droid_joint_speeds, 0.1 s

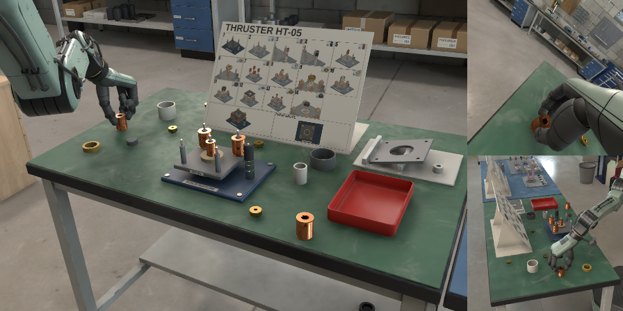R joints -54 34 59 -25 -64 45, 544 538 40, 0 1 -100, 97 26 1, 24, tips 20 34 148, 31 77 150, 8 77 149, -13 48 74. Torso joints 718. Base. Camera -88 -589 565, 61 64 -47, 71 -71 -5

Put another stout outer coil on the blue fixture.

[0.04, -0.18, 0.58, 0.09, -0.35, -0.22, 0.92, 0.000, 0.000, 0.000, 0.000, 0.000, 0.000, 0.000, 0.000, 0.000, 0.000, 0.005, -0.010, 0.000, 0.000, 0.000, 0.00]
